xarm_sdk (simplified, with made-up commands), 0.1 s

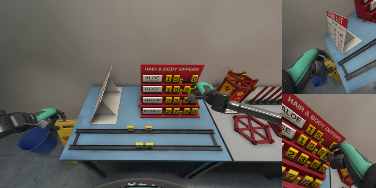R 542 -306 194, 40 -4 -92, 91 -8 40, 0, tips 19 59 115, 22 79 126, 5 36 72, -10 40 66, -22 39 59. L 346 378 186, 0 0 -100, -100 0 0, 5, tips 15 -39 124, 21 -82 125, 6 -37 72, -10 -40 66, -22 -39 60. Base. Head 0 46. Camera 82 0 668, 69 0 -72, 0 -100 0
right.set_servo_cartesian([541.8, -305.7, 193.6, 156.3, 0.0, 84.7])
right.set_gripper_position(0)
right.move_thumb(19.2, 58.9, 114.7)
right.move_index(22.3, 78.8, 126.1)
right.move_middle(5.3, 36.3, 71.9)
right.move_ring(-9.9, 40.3, 65.8)
right.move_little(-21.7, 39.1, 59.4)
left.set_servo_cartesian([345.9, 377.6, 186.3, 179.8, 0.1, -90.3])
left.set_gripper_position(48)
left.move_thumb(14.9, -38.6, 124.4)
left.move_index(20.9, -81.5, 125.5)
left.move_middle(5.6, -36.5, 72.3)
left.move_ring(-9.8, -40.3, 66.1)
left.move_little(-21.6, -39.0, 59.8)
base.move(0.0, 0.0, 0.0)
head.move(0.0, 45.8)

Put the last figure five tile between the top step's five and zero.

right.set_servo_cartesian([589.8, -303.7, 224.3, 156.8, 0.1, 84.7])
right.move_thumb(20.4, 69.7, 106.9)
right.move_index(21.7, 71.0, 125.5)
right.move_middle(5.4, 35.8, 72.1)
right.move_ring(-9.9, 40.3, 65.4)
right.move_little(-21.4, 39.4, 59.3)
left.set_servo_cartesian([346.1, 377.7, 186.1, 179.8, 0.1, -90.3])
left.set_gripper_position(43)
left.move_thumb(14.8, -39.3, 123.6)
left.move_index(21.2, -82.0, 125.6)
left.move_middle(5.6, -36.6, 72.3)
left.move_ring(-9.9, -40.9, 65.3)
left.move_little(-21.4, -39.0, 59.9)
base.move(0.1, 0.0, 0.0)
